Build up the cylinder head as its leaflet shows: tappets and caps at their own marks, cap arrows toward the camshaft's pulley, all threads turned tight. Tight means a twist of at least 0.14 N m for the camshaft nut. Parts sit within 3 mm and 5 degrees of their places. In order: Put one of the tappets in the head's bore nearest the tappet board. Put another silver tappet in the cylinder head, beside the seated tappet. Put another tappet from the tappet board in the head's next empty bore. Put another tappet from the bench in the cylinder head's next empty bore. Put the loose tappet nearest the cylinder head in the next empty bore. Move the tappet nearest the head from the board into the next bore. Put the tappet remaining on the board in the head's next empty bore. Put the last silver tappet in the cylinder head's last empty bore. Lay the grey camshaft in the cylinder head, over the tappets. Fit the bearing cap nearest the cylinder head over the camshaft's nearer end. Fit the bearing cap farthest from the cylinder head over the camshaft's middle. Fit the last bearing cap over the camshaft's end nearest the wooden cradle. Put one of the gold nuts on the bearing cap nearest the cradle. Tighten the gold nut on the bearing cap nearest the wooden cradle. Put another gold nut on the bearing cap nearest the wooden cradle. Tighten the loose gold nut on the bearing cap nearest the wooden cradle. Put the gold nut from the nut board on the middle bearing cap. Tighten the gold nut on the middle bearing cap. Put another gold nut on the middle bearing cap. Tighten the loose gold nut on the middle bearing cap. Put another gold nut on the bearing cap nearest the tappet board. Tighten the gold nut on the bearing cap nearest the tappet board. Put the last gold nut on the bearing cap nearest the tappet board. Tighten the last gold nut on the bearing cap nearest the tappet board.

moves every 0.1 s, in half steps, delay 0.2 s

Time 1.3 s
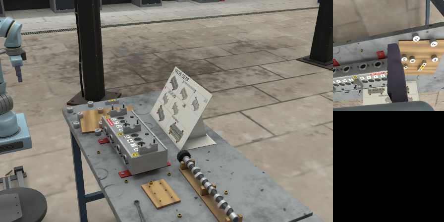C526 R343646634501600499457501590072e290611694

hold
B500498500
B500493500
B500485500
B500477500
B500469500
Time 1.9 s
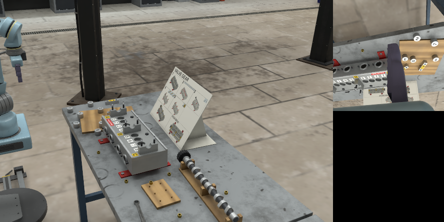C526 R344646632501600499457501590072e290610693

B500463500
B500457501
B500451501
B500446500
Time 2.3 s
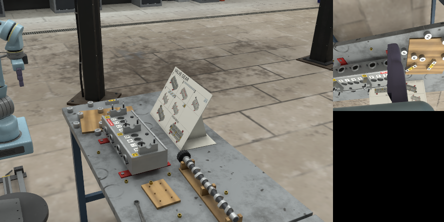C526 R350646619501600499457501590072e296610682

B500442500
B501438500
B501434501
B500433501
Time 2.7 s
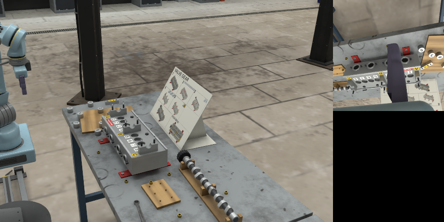C526 R360646598501600499457501590072e306611661

B499431500
B500432500
B501430500
B500431501
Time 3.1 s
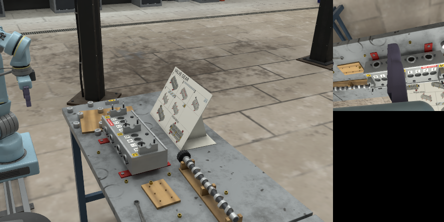C526 R373646571501600499457501590072e318611634

B499434501
B500438500
B501440500
B500444500
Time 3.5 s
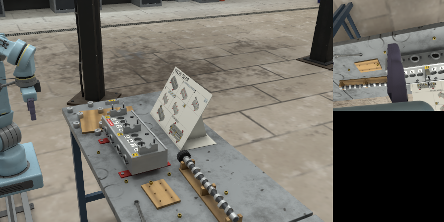C526 R385646545501600499457501590072e331611607

B499449500
B500455500
B500461501
B500467501
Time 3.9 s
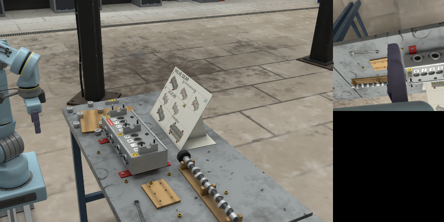C526 R396646523501600499457501590072e342611585

B500475500
B500482500
B500489500
hold
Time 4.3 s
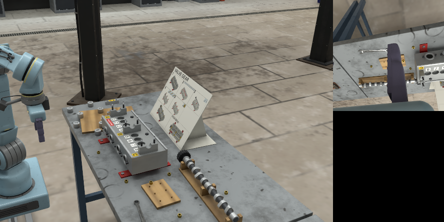C526 R402646511501600499457501590072e348611572

hold
hold
hold
hold
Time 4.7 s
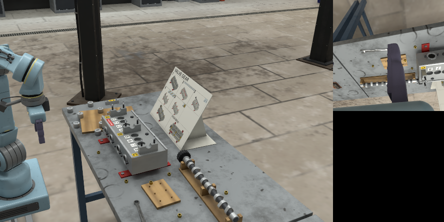C526 R402646510501600499457501590072e349611569

hold
R503510530500506500471
R506522565500514500500
R506528592500520500500
R507534605500522500500
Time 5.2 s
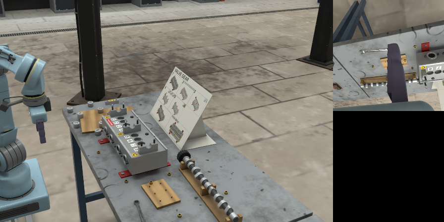C526 R403648514501600499459501591068e348610571

R508536613500524500500
R508536615500524500500
R510536612500524500500
R509536610500524500500
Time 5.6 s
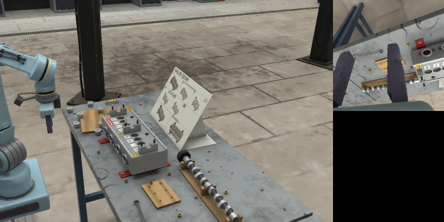C526 R404655537501600499476501597043e336610578

R509536610500526500500
R509536610501524502500e484504522
R509536610503524501500
R510536612502526499500
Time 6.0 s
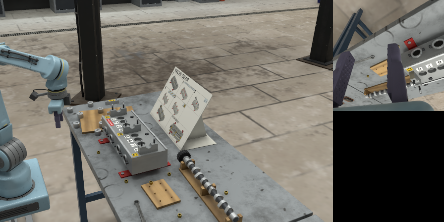C526 R406663561501600499494501600043e328611583

R508536613500524500500
R508538613500524500500
R510536612500524500500
R509536610502524499500
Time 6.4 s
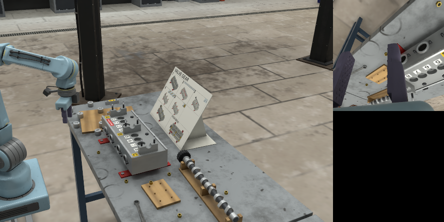C526 R408672586500600499512501599043e327612586

R510538614502526499500
R509536610500526500500
R512536612500524500500
R512536613502524499500
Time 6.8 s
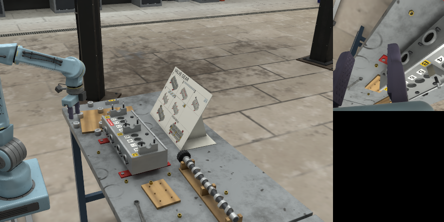C526 R410680610500600499530501595043e333611586

R512536613502524499500
R510538612500524500500
R512538612500524500500e631524505
R512538612502524499500e623532527
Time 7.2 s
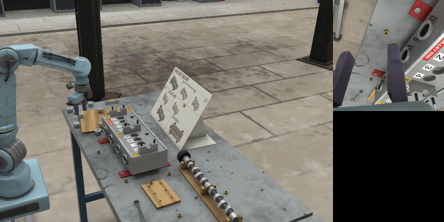C526 R412688635500600499547501588043e353611582

R512538613502524499500e610540550
R512538613499524498500e590546568
R513540615499524498500e577550581
R512540613502524499500e563552587
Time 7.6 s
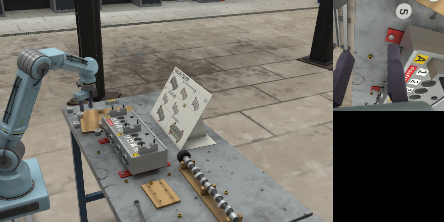C526 R413696659499600500563501578043e379617588

R512540613502524499500e552556593
R512540613499524498500e540560596
R512540613499524498500e531566599
R512540613499524498500e521570600
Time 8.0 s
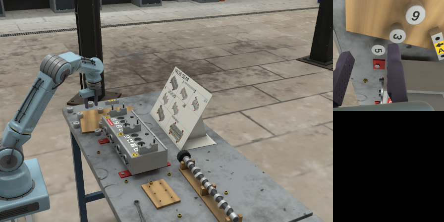C526 R415704684499600500576501565043e393629606

R514540613499524498500e513576603
R513540609501524497500
R510534587501518497500
R509524564499514498500
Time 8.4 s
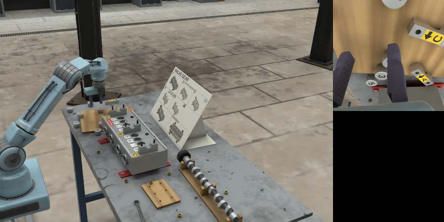C526 R417712709499600499586501550043e398644629

R509514535
hold
R502500499502500499500
hold
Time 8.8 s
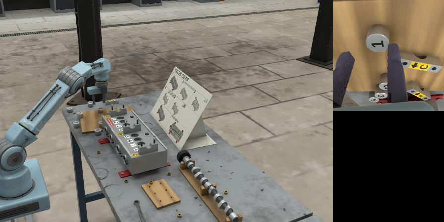C526 R418716720500600499590501543043e396656643

hold
R507516487500526500500
R509534476499548498500
R507542481500538500500
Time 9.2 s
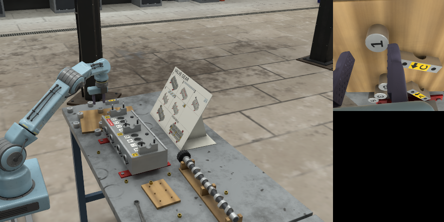C526 R418717720500600500591500541043e396656643

R500538492500518500500
R499526496
hold
hold
